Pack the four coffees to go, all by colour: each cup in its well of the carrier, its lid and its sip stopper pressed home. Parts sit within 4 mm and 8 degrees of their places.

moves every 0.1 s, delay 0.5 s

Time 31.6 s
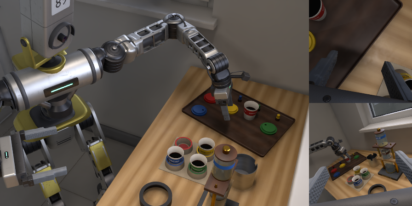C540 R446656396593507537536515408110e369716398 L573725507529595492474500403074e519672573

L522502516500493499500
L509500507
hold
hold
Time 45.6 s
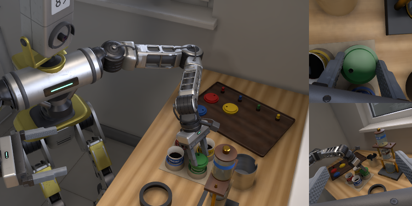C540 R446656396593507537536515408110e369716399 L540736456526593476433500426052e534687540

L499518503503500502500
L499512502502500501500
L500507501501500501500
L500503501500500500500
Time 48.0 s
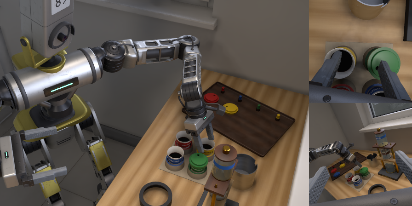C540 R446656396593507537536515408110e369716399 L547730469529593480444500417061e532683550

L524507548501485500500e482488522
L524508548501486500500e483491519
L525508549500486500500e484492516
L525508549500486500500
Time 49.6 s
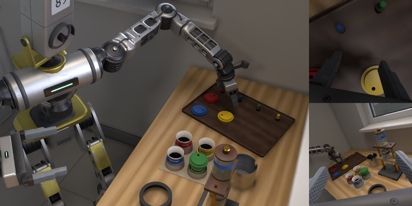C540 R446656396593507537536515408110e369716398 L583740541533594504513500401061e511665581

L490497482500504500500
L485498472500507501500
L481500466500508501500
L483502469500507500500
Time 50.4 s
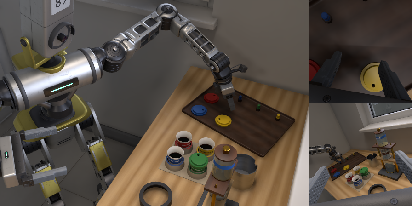C540 R446656396593507537536515408110e369716398 L578739532533594502505500400061e511665580

L500500500
L500502499
L498512496
L497523494
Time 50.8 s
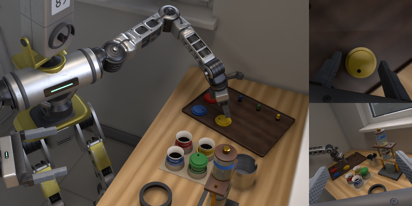C540 R446656396593507537536515408110e369716398 L573740523533594500499500400061e513666579

L498526496
L499521499
L499512500
hold
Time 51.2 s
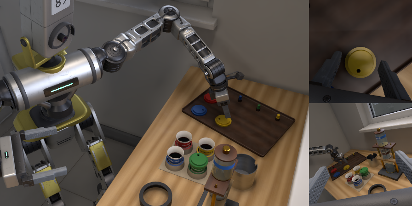C540 R446656396593507537536515408110e369716398 L573740523533594500499500400061e514667578

hold
L500501501500500500487
hold
hold
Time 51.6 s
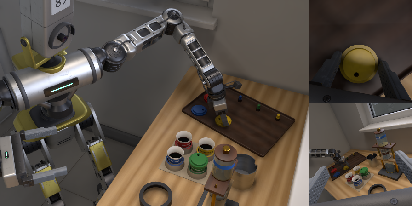C540 R446656396593507537536515408110e369716398 L572750521533595500499500400061e516668576

hold
L500501500500500500495
hold
hold
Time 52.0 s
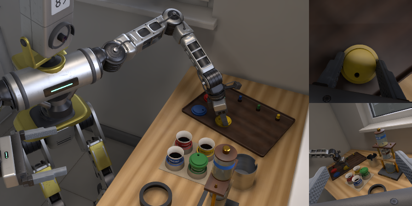C540 R446656396593507537536515408110e369716398 L572750522533594499499500400052e517669576

L500492500e497502504
L499482499
L495475492500503500500
L489475483500506500500
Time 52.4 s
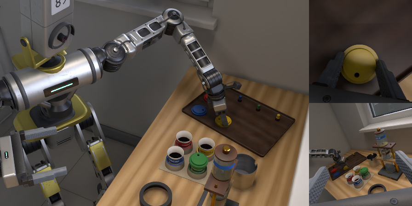C540 R446656396593507537536515408110e369716399 L572750521533594499499500400052e516668576

L482478473500509500500
L476482466500512500500
L474485461500513500500
L473487460500513501500
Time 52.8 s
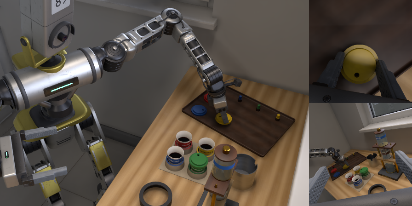C540 R446656396593507537536515408110e369716399 L572745521533594499498500400052e515669577

L472489460500514501500
L472491461500514500500
L473492461500513500500
L474493462500513500500
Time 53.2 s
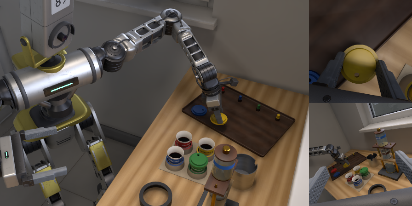C540 R446656396593507537536515408110e369716399 L563736509533594494483500401052e516669577

L478494468499511500500
L484496477499508500500
L492498488
hold
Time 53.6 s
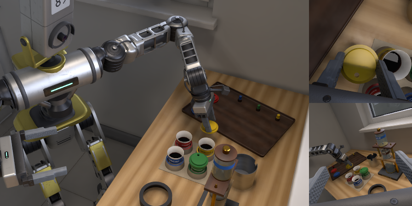C540 R446656396593507537536515408110e369716399 L551731492531594488464500407052e522673570

hold
hold
hold
L507503496
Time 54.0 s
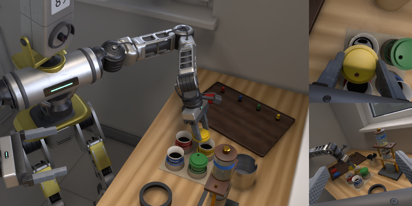C540 R446656396593507537536515408110e369716399 L543729479529594483451500413052e528678561

L514505492
L515510492
L511513494
L506514497
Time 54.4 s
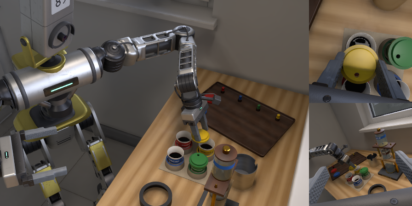C540 R446656396593507537536515408110e369716399 L543729479529594483451500413052e528678560

L501513499500501500500
L499513501501501501500
L499515502502500502500
L498520503503500503500
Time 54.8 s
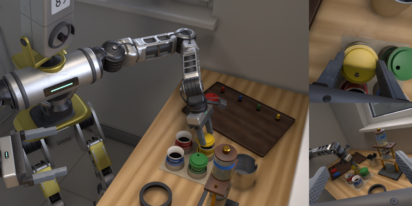C540 R446656396593507537536515408110e369716399 L548732476529594483451500413052e529680558

L497523504503500504500
L498524504
L498522504
L498517503502500502500
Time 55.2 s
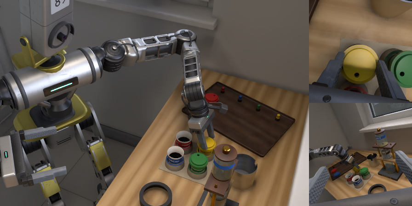C540 R445656396593507537536515408110e369716399 L549736476529594483450500413052e530681557

L499511502
L500506501501500501500
L500502500500500500500
hold
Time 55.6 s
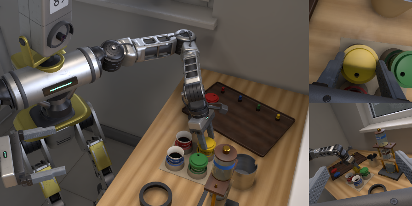C540 R445656396593507537536514408110e369716399 L549736476528595483450500413052e530681557

L500502500
hold
hold
L500502500500500500510
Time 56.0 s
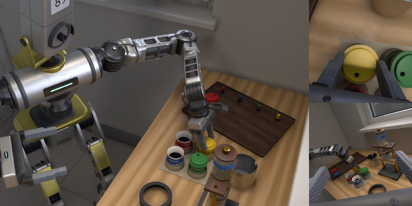C540 R445656396593507537536515408110e369716399 L549736476528595484450500413052e530681557

L500502500500500500509
hold
hold
L500498501
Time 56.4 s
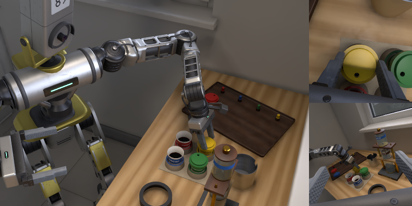C540 R446656396593507537536515408110e369716399 L549736476528595484450500413052e530681557

L500491501
L500485506500498500500
L500484518500494500500
L501489533500490500500
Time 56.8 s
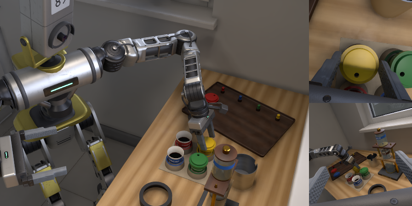C540 R446656396593507537536515408110e369716399 L549736476528594483450500413062e530681557

L500497547500486501500
L500504555500483501500e472478540
L500508558500482501500e467479539
L501510557500482501500
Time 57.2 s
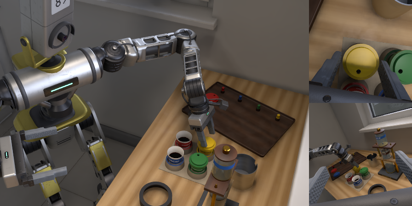C540 R446656396593507537536515408110e369716399 L549732478529595484452500412061e529680558

L500511557501483501500
L500512556501483501500
L500513556500483501500
L501512551500485501500
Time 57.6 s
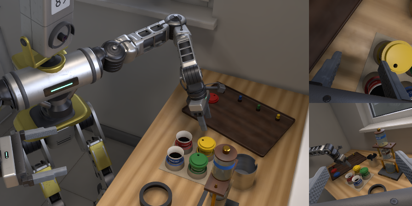C540 R446656396593507537536515408110e369716399 L549731498531595491472499404061e520672572

L500510541501488501500e478492511
L500507526501492501500
L500503511500496500500
L500501502
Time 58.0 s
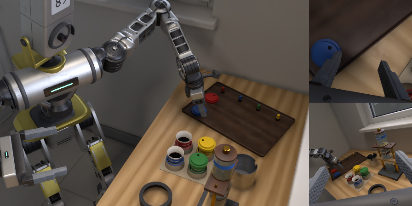C540 R446656396593507537536515408110e369716399 L549736523531595499498499400061e505663585

hold
hold
L500512500
L500524499
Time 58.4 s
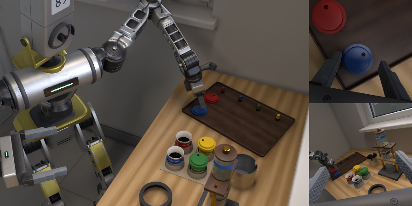C540 R446656396593507537536515408110e369716399 L549740538529596504514500401061e495658590

L500526499
L500520500
L500511500
hold
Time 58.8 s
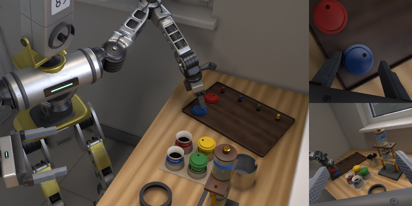C540 R446656396593507537536515408110e369716399 L549740538530595504514499401061e495658590

L500501500500500500487
hold
hold
hold
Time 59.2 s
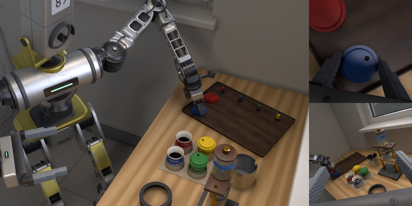C540 R446656396593507537536515408110e369716399 L549750538530595504514499401061e499660588

L500501499500500500495
hold
hold
L500501500
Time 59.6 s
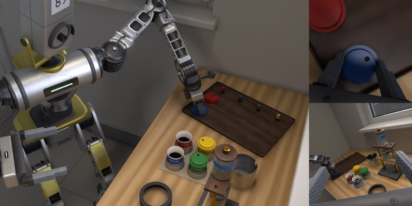C540 R446656396593507537536515408110e369716399 L549750538530595504514500401052e500660588

hold
L500499500
L500491500
L499481498
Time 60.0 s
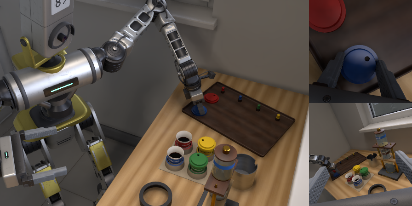C540 R446656396593507537536515408110e369716399 L549750538530595504514500401052e500660588

L496474491500503500500
L492473483500507500500
L486476471500511500500e502503500
L481480461500513500500e511508496
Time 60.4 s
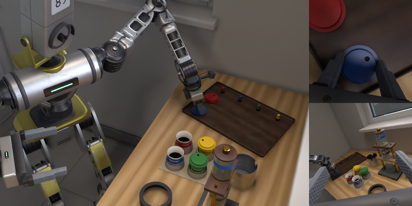C540 R446656396593507537536515408110e369716399 L549750538530595504514500401052e500660588

L479485456500515500500
L478489455500516501500
L477492455500516501500
L477494454500516500500
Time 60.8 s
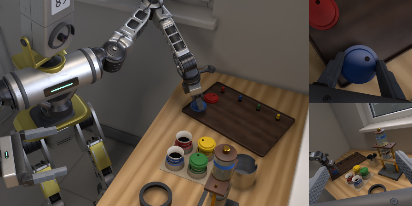C540 R446656396593507537536515408110e369716399 L547739533530595502507500400052e497658589

L477495454500516500500
L477495454499516500500
L477496454499517500500
L477497454500517500500
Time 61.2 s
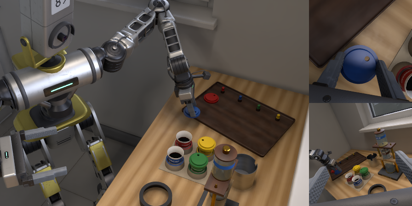C540 R446656396593507537536515408110e369716399 L537733514529595496485500401052e504662585

L477498454500516500500
L478498456500515500500
L482499463500513500500
L486500473499510500500e509510469
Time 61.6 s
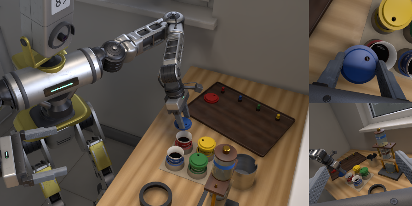C540 R446656396593507537536515408110e369716399 L527730494528595488462500408052e519670574

L492500486499505500500
hold
L500500500
hold
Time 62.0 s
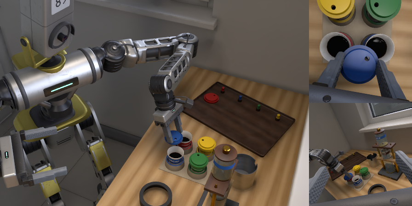C540 R446656396593507537536515408110e369716399 L518729475524595483441500419052e531682553

L501501499
L507503494
L512505489
L512509489
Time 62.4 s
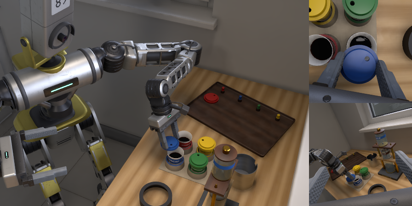C540 R446656396593507537536515408110e369716398 L515729469523595480436500423052e534685545

L509513492
L505514496
L502513499
L500512501501500501500
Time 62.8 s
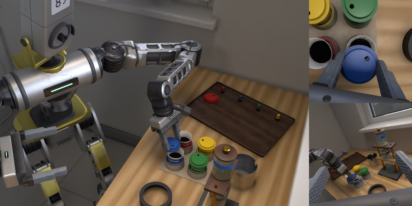C540 R446656396593507537536515408110e369716398 L517730468523595481436500423052e534685544

L499513502502500502500
L499518503503501502500
L499520503503501503500
L499521504
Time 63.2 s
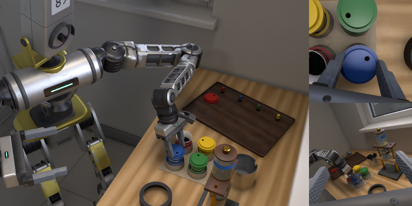C540 R446656396593507537536515408110e369716399 L520735465523595481436500423052e534687543

L499520503
L499515503502500501500
L500510502501500501500
L500506501500500501500
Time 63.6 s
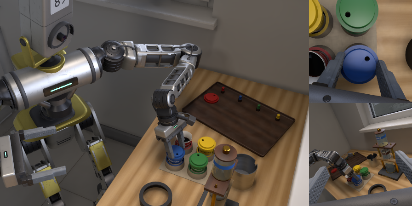C540 R445656396593507537536514408110e369716399 L520736465523595481436500423052e534688543

L500502500500500500500
hold
L500502500
L500502500
